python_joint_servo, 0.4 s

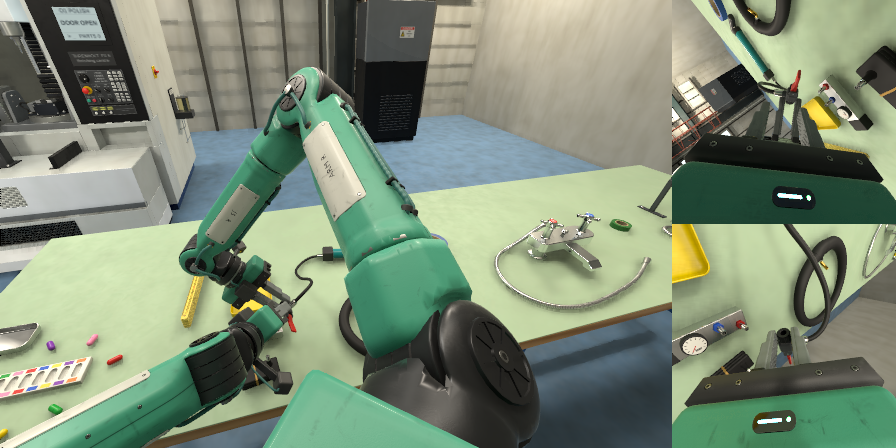R joints -57 139 18 103 -61 85 80, 420 -452 110, -64 -32 -70, -49 -54 69, 20. L joints 80 -14 -102 94 -151 36 -68, 384 -393 149, 18 -85 -50, 53 51 -68, 40. Torso joints 628. Camera 95 -84 640, 37 -75 -55, -90 -44 0
right.servo_j([-0.997, 2.428, 0.306, 1.791, -1.072, 1.481, 1.401])
right.gripper.move(0.020)
left.servo_j([1.389, -0.239, -1.780, 1.639, -2.627, 0.633, -1.187])
left.gripper.move(0.040)
torso.move(0.628)

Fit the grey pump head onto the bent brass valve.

right.servo_j([-0.996, 2.430, 0.302, 1.789, -1.069, 1.480, 1.415])
right.gripper.move(0.000)
left.servo_j([1.384, -0.244, -1.782, 1.629, -2.630, 0.629, -1.188])
